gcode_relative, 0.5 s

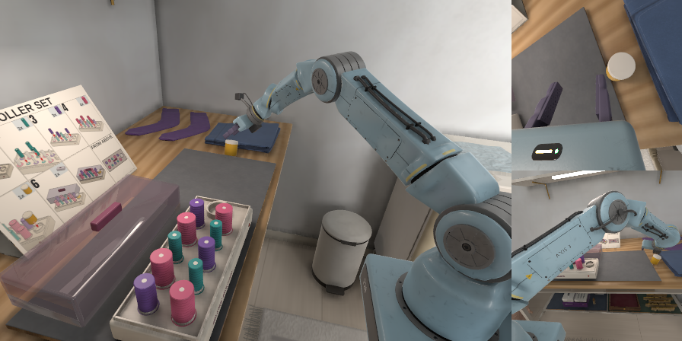R 600 -544 112, 70 -4 -72, -21 -97 -16, 55. Base. Camera 364 413 523, 13 -86 -50, -98 -19 7

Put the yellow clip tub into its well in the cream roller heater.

G91 G1 X2.6 Y-62.0 Z-20.9 A-0.1 B-5.9 C-7.7 S54.7
